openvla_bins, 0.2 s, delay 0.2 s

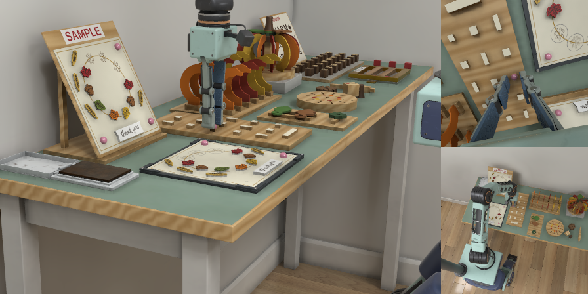R -16 -63 1478, -2 96 28, -44 25 -86, 25. Base. Camera 401, 2 -96 -28

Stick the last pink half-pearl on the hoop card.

128 128 128 128 128 128 46 128 128 128
